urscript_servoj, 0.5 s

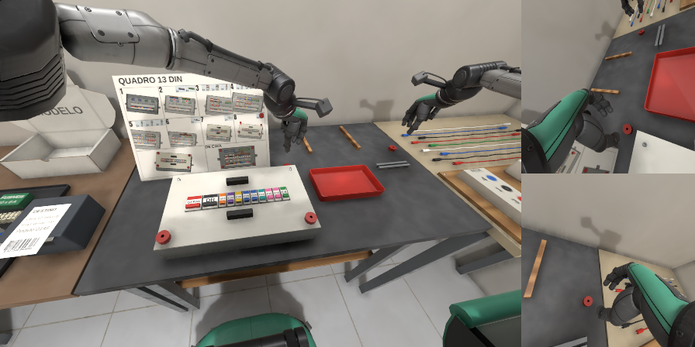R joints 115 63 -117 50 92 -50 20, 605 -626 110, 0 1 -100, 86 -51 0, 40, tips 15 19 124, 24 75 125, 6 74 125, -10 40 66, -21 39 59. L joints 126 -9 -129 67 124 -32 20, 557 -182 111, -1 0 -100, -70 71 1, 40, tips 15 -19 124, 23 -74 125, 6 -74 125, -10 -40 66, -22 -39 59. Torso joints 234. Base. Head -9 38. Camera 144 -14 426, 69 -12 -72, -15 -99 2
servoj([2.0060, 1.1076, -2.0485, 0.8755, 1.6080, -0.8808, 0.3414]) # right
rq_move(149) # right
set_thumb([0.015, 0.019, 0.124]) # right
set_index([0.024, 0.075, 0.125]) # right
set_middle([0.006, 0.074, 0.125]) # right
set_ring([-0.010, 0.040, 0.066]) # right
set_little([-0.021, 0.039, 0.059]) # right
servoj([2.2076, -0.1613, -2.2441, 1.1770, 2.1582, -0.5634, 0.3507]) # left
rq_move(149) # left
set_thumb([0.015, -0.019, 0.124]) # left
set_index([0.023, -0.074, 0.125]) # left
set_middle([0.006, -0.074, 0.125]) # left
set_ring([-0.010, -0.040, 0.066]) # left
set_little([-0.022, -0.039, 0.059]) # left
set_torso([0.234])
set_base([0.000, 0.000, 0.0000])
set_head([-0.1553, 0.6650])

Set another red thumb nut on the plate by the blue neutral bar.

servoj([2.0114, 1.1103, -2.0487, 0.8790, 1.6059, -0.8833, 0.3420]) # right
rq_move(148) # right
set_thumb([0.015, 0.020, 0.124]) # right
servoj([2.0438, -0.1395, -2.2075, 1.1794, 1.8527, -0.5234, 0.5142]) # left
set_index([0.023, -0.073, 0.125]) # left
set_little([-0.021, -0.039, 0.060]) # left
set_torso([0.232])
set_base([0.000, 0.000, 0.0001])
set_head([-0.1539, 0.6639])
